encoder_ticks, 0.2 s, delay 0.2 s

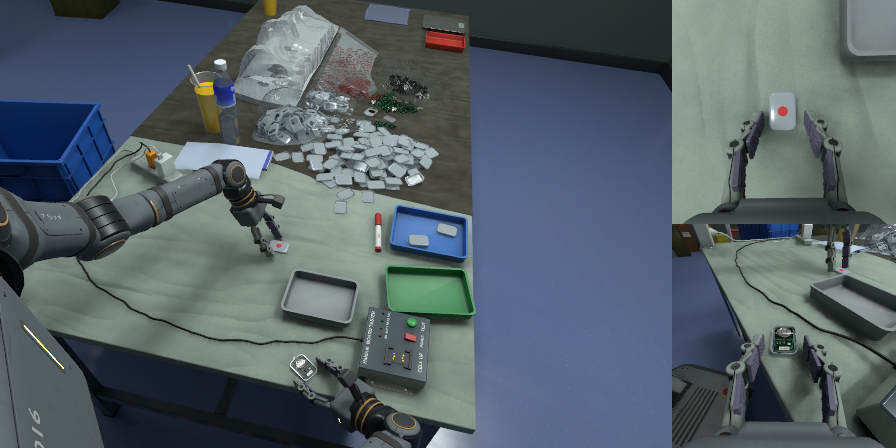R joints 27 -11 32 59 -81 60, 439 99 18, -21 91 -37, 97 22 0, 53. L joints 20 36 51 59 -69 -75, 532 455 22, 30 -30 -91, -71 -71 -1, 54. Torso joints 760. Camera 233 -213 865, 41 55 -73, 84 -55 6
2350,1928,2408,2720,1128,2728,53,2275,2452,2626,2716,1268,1199,54,760

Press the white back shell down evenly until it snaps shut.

2353,1928,2404,2720,1128,2728,37,2272,2453,2630,2716,1269,1201,31,760
